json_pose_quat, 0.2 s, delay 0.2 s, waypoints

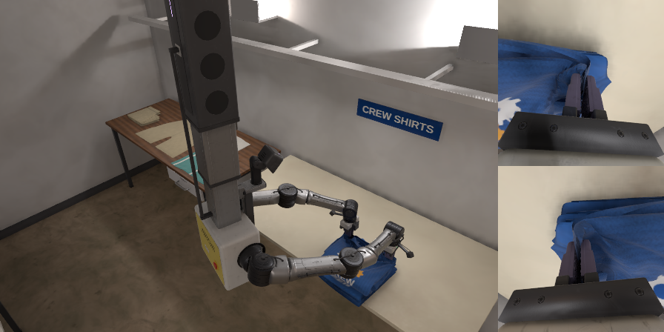R 726 -281 118, 7 2 -100, -94 -32 -7, 6. L 662 -55 118, 7 2 -100, 97 22 7, 7. Base. Camera -387 -1112 1529, 35 75 -55, 88 -46 -7
{"right": {"position": [0.726, -0.281, 0.118], "rotation": [0.029, -0.813, 0.581, -0.023], "gripper": 0.006}, "left": {"position": [0.662, -0.055, 0.118], "rotation": [0.021, 0.625, 0.780, 0.030], "gripper": 0.007}, "base": [0.000, 0.000, 0.000]}

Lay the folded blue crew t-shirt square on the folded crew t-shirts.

{"right": {"position": [0.731, -0.279, 0.108], "rotation": [0.038, -0.811, 0.582, -0.034], "gripper": 0.004}, "left": {"position": [0.667, -0.053, 0.109], "rotation": [0.029, 0.624, 0.779, 0.041], "gripper": 0.006}}
